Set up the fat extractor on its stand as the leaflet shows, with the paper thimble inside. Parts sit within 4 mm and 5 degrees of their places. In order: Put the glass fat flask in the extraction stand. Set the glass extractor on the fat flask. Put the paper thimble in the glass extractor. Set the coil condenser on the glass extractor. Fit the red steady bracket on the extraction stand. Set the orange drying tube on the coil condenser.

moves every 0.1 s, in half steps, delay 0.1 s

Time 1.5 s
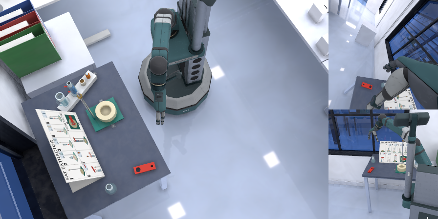C571 R490865377500600500493500400096t515488623i521606624m504606625e493852485

hold
Rm500498500
Ri498500500m500481499
Ri496500500m500456485
Ri495500500m501445462
Rm502460457
Ri498500500m502483470
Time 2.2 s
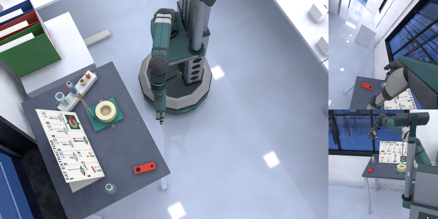C571 R490865377500600500493500400072t515488623i516604624m505545585e493852485

hold
Rm500499494
Rm500500495
B500500502
B500500508
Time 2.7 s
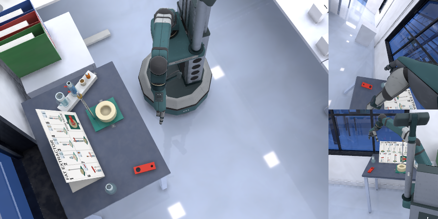C571 R490865377500600500493500400072t515488623i516605624m506544575e493852485

B501500516
B502500523
R500500500 B502500531
B502500538
B503500545
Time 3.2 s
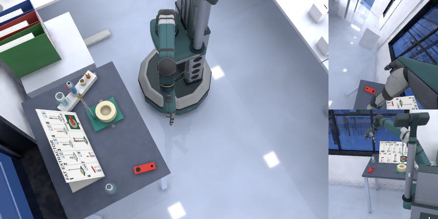C571 R505865375500600500503500400072t515488623i516605624m506544574e497852484

R502500500 B504500551
B504500557
B504500562
B504500567
B504500571
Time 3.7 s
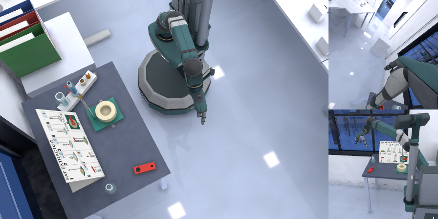C571 R539865377500600500525500403072t515488623i516605624m506544574e508853481

B505500575
R502498502 B505500578
B505500581
B505500582
B506500583
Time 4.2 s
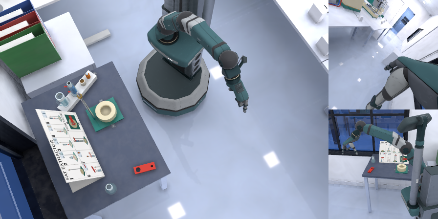C571 R587865394500600500556500417072t515488623i516605624m506544574e522853482

B506500583
B506500583
B505500581
B505500579
B505500576
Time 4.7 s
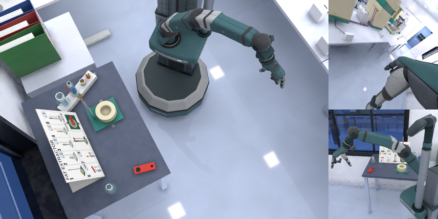C571 R621865420500600500576500435072t515488623i516605624m506544574e536853486

B505500572
B505500568
B504500564
R498500500 B504500558
B504500552
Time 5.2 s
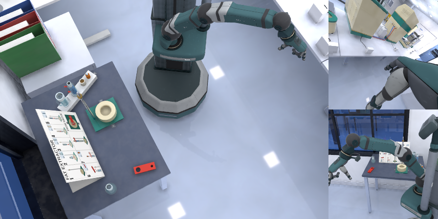C571 R645865451500600500590500457072t515488623i516605624m506544574e545852494

B503500546
R500500498 B502500539
B502500531
B502500524
B502500517
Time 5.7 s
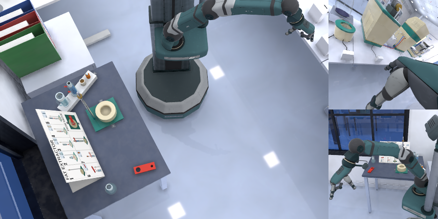C571 R655865469500600500595500470072t515488623i516605624m506544574e550852498

R498500498 B501500509
R498500498
hold
hold
hold
R475508483502506498500t500510501i500490501 B500500500
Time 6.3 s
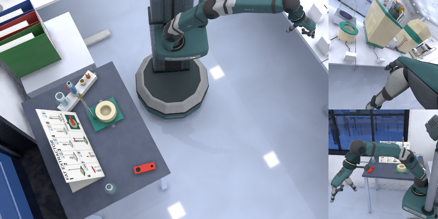C571 R655865471500600500596500471072t515488623i516605624m506544574e550852499

R448518466504514496500t500512501i500489501
R426524455504520492500t500514501i500486501
R417530448504524492500t500512500i500487500
R413532442506526492500t500513500i500487500
R411532438506528492500t500512500i500489500
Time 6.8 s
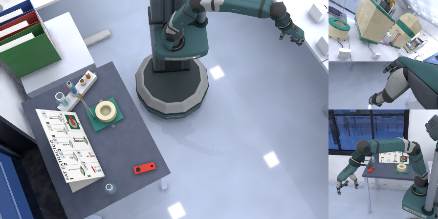C571 R639871461506600503589496455044t515505624i516586625m506544574e527841503

R409532438504528492500t500503500i500497500
R409532438504530492500t500510499i500490499m500500498
R409532436504530492500t500502500i500498500m500500499
R407532436504530492500t500503500m500500501
R407530436504532492500m500500501
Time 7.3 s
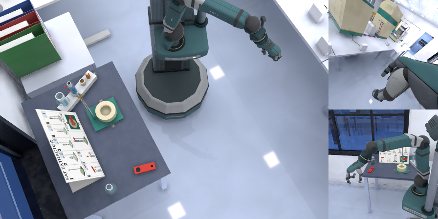C571 R616880446516599504573491432028t515517624i516576625m506544573e508838510

R407530436502532492500
R407530434502534490500
R407530434502534490500
R405530436502534492500
R405530436502534492500
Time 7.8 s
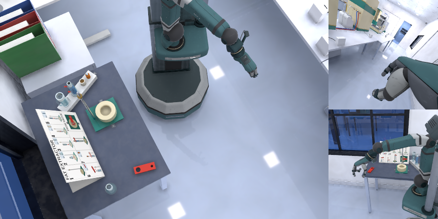C571 R592889430527596500547487413029t515517624i516577625m506544574e500838518

R405528436500534490500
R405530436500536490500
R405530436500536490500
R405530436500536490500
R403530438498536490500
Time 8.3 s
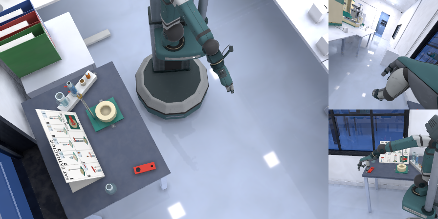C571 R568897414536593490514484402029t515517624i516577625m506544574e500839523

R403530438498534490500
R403530438498534490500
R403532438498534490500
R403532440498534490500
R401530441496532490500
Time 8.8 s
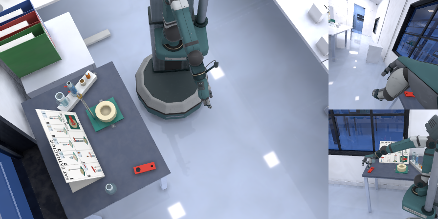C571 R544905398540589477481483403029t515517624i516577625m506544574e503838519

R403530440496532490500
R403532440496530490500
R403532440494530490500
R403532442494530490500
R403532442494528490500
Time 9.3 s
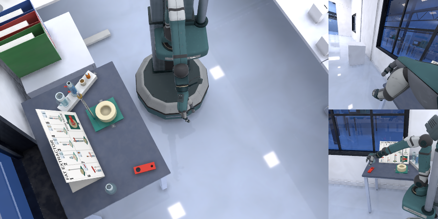C571 R519914382541583461453483414029t515517624i516577625m506544574e505838506

R403532442494528490500
R403532442494526490500
R403532442494526490500
R403534444494524490500
R405534444492524490500
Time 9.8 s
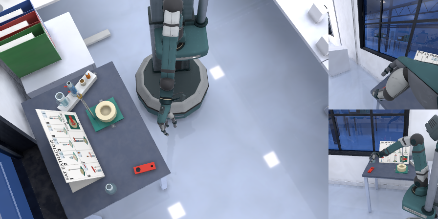C571 R495922367538576448432485429029t515517624i516577625m506544574e501842488

R405534444492522490500
R405536444492522490500
R405536444492522490500
R405536444490520490500
R405536444490520490500
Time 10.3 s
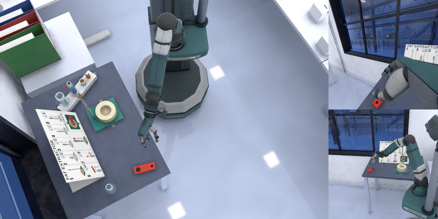C571 R468932350533568434416488446029t515517624i516577625m506544574e493850470

R405536444492518490500
R405536444492518490500
R407538444490518490500
R407538444490516490500
R407540444490516490500
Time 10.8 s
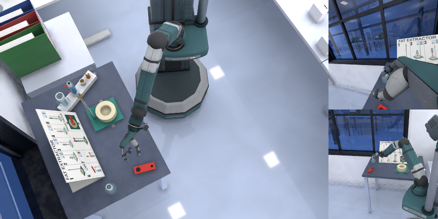C571 R444941335527559424408493461029t515517624i516577625m506544574e482865455

R409540446488516491500
R416538450490514490500
R444524469494508494500
hold
hold
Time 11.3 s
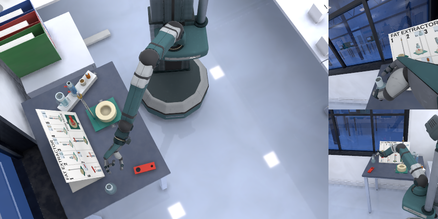C571 R428948324524552418404497471029t515517624i516577625m506544574e474879446

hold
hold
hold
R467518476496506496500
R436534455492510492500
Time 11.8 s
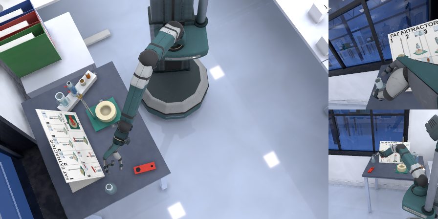C571 R427948324523551417404497471029t515517624i516577625m506544574e473883445

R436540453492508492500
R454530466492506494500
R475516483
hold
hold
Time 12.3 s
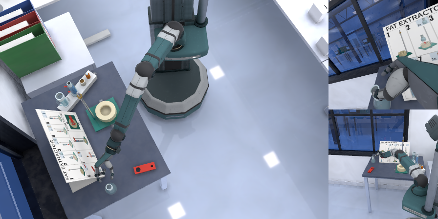C571 R415956314521546413403500477029t515517624i516577625m506544574e468898440

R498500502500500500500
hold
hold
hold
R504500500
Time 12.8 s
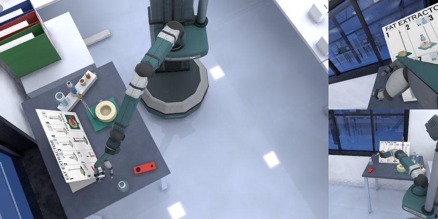C571 R414956315520546413403500477029t515517624i516577625m506544574e468898440

R528504497506494502500
R554512493510490504500
R559528483512488505500
R553544474512488503500
R535546470508492502500
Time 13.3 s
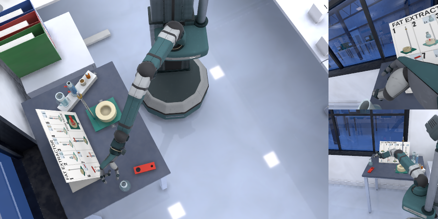C571 R425961312525552419405499470029t515517624i516577625m506544574e472900437

R517534475
R505518486500498500500
hold
hold
hold
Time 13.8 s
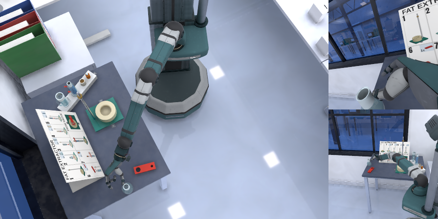C571 R428967308527554421405500467028t515517624i516577625m506544574e472906435

R499480514502502498500
R499458528504502498500
R514442533506500498500
R533444526506498498500
R545468512500494500500
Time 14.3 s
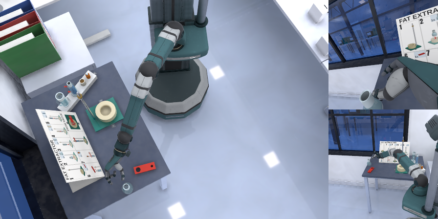C571 R431956314528556422405502468028t515517624i516577625m506544574e474891440

R542496498494494502500
R526508493494496502500
hold
hold
hold
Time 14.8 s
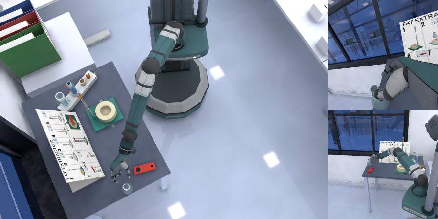C571 R437956314529554421406500465028t515517624i516577625m506544574e476889440

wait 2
R503516488
R509532478500498500500
R511540471
R509538474500498500500
R507534480500498500500
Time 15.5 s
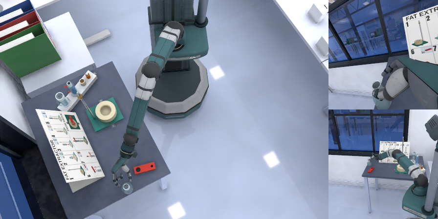C571 R439962309531554422407500463028t515517624i516577625m506544574e477899436

R505526484
R504512492
R502504498
hold
hold
Rt500505500i500495500
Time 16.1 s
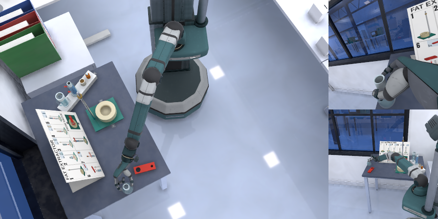C571 R440967306532554422407500463028t515517624i516577625m506544574e477903434

R498498502
Rt500505500i500495500
Rt500504500i500495500
Rt500504500
Rt500504500i500495500
